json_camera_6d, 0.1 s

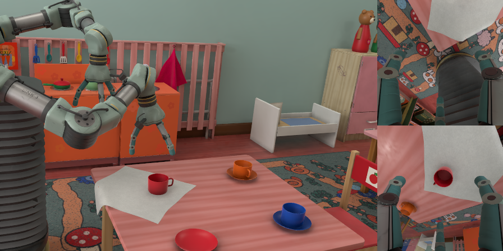R -109 67 1384, 14 91 39, -68 -20 71, 142, tips 0 -82 147, 71 41 147, -71 41 147. L -328 -73 1490, -9 95 31, 39 32 -87, 142, tips 0 82 147, 71 -41 147, -71 -41 147. Camera 1128, 8 -95 -31
{"right": {"position": [-0.109, 0.067, 1.384], "rotation": [-0.723, 0.366, -0.586, -0.676, -0.196, 0.711], "gripper": 0.142, "thumb": [0.000, -0.082, 0.147], "index": [0.071, 0.041, 0.147], "middle": [-0.071, 0.041, 0.147]}, "left": {"position": [-0.328, -0.073, 1.490], "rotation": [0.917, -0.045, 0.396, 0.389, 0.315, -0.866], "gripper": 0.142, "thumb": [0.000, 0.082, 0.147], "index": [0.071, -0.041, 0.147], "middle": [-0.071, -0.041, 0.147]}}

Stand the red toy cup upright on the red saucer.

{"right": {"position": [-0.111, 0.093, 1.393], "rotation": [-0.723, 0.367, -0.586, -0.676, -0.196, 0.711], "gripper": 0.142, "thumb": [0.000, -0.082, 0.147], "index": [0.071, 0.041, 0.147], "middle": [-0.071, 0.041, 0.147]}, "left": {"position": [-0.330, -0.047, 1.498], "rotation": [0.917, -0.047, 0.396, 0.390, 0.315, -0.865], "gripper": 0.142, "thumb": [0.000, 0.082, 0.147], "index": [0.071, -0.041, 0.147], "middle": [-0.071, -0.041, 0.147]}}
